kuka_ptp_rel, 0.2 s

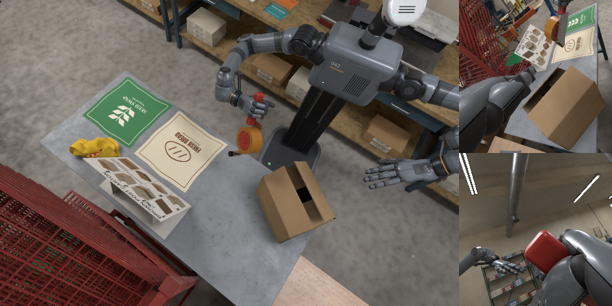R joints -11 55 22 119 158 -62 -15, 410 -212 451, -27 95 -12, 77 29 57, 10, tips 19 7 123, 24 34 76, 6 32 75, -12 27 72. L joints 18 101 6 122 126 -68 -21, 468 260 456, 1 -2 -100, -51 86 -2, 27, tips 58 -103 73, 33 -140 100, 6 -153 101, -22 -145 97. Torso joints 757. Base. Camera 1022 -149 1299, -40 -13 -91, -45 89 7

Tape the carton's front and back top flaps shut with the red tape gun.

R: PTP_REL {A1 6.31, A2 -4.52, A3 -0.76, A4 1.76, A5 -5.61, A6 4.53, A7 11.09}
R: GRIP(11.4)
L: PTP_REL {A1 1.59, A2 -0.18, A3 -1.91, A4 0.27, A5 -0.42, A6 0.37, A7 0.26}
L: GRIP(26.6)
